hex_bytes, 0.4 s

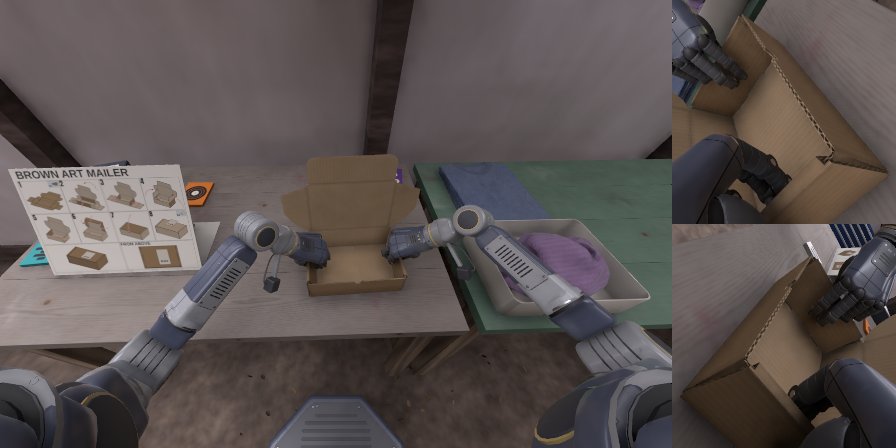R 168 579 388, -8 95 30, -99 -5 -9, 5, tips 15 35 124, 24 54 125, 6 55 125, -10 43 56, -22 42 51. L -69 577 369, -12 95 30, -99 -9 -10, 14, tips 15 -32 124, 23 -61 125, 6 -61 124, -10 -41 62, -22 -39 56. Base. Head 0 48. Camera 622, 0 74 67, 100 0 0

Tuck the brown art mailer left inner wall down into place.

800800800800800800FFF8158017F78017F17F3800800800800800800800800800804815803817801806FFF8127707BB7F68437E77FB84F7DE8027EF7E07FE7F47DD800800800800800
